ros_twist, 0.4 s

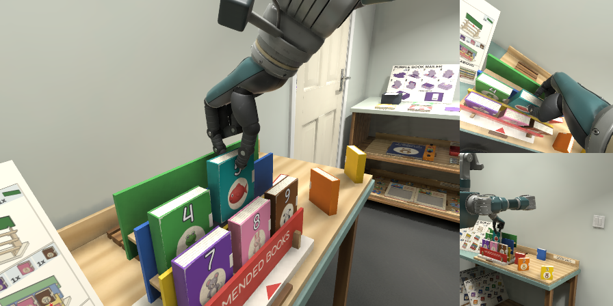R 434 72 243, 3 2 -100, 100 -9 3, 9, tips 15 29 124, 15 62 126, 7 45 62, -10 43 56, -22 42 51. Base. Camera 219 344 373, 59 -74 -34, -79 -61 -5

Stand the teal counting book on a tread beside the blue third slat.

twist: {linear: {x: 0.013, y: -0.005, z: -0.015}, angular: {x: -0.02, y: 0.01, z: 0.04}}
gripper: {position: 0.000}
thumb: {thumb_x: 0.000, thumb_y: 0.000, thumb_z: 0.000}
index: {index_x: 0.000, index_y: 0.000, index_z: 0.000}
middle: {middle_x: 0.000, middle_y: 0.000, middle_z: 0.000}
ring: {ring_x: 0.000, ring_y: 0.000, ring_z: 0.000}
little: {little_x: 0.000, little_y: 0.000, little_z: 0.000}
cmd_vel: {linear: {x: 0.000, y: 0.000}, angular: {z: 0.000}}
